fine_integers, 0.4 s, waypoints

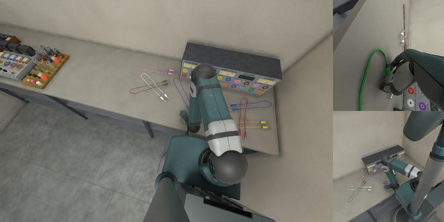R 413 132 851, 51 -29 -81, 49 87 0, 8, tips 17 30 107, 18 61 108, 7 44 74. Base. Camera -2 189 1778, 40 11 -91, 26 -96 0
41253,13217,85064,6383,24487,-2061,787,1734,2980,10661,1803,6136,10776,668,4399,7395,0,0,0

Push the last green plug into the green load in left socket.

41241,13215,85097,6380,24489,-2062,0,1833,3610,10361,1937,5437,10477,668,4399,7196,3,0,2
